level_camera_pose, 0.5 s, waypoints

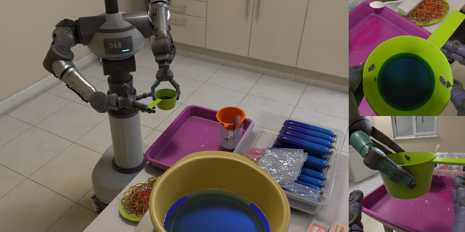R -79 606 985, 100 0 1, 1 0 -100, 83, tips 0 -50 96, 8 49 97, -8 49 97. L -36 592 987, 6 69 -72, -100 0 -8, 63, tips 0 39 96, 8 -37 97, -8 -35 97. Camera 755, -1 56 83, 100 2 0
R480651496600500501501500400083t500500500i500500500m500500500 L491648497506569428400500492063t500500500i500500500m500500500

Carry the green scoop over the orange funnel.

R490651496600500501500500400083 L491648497506569428400500492049t500489501i500509500m500508501
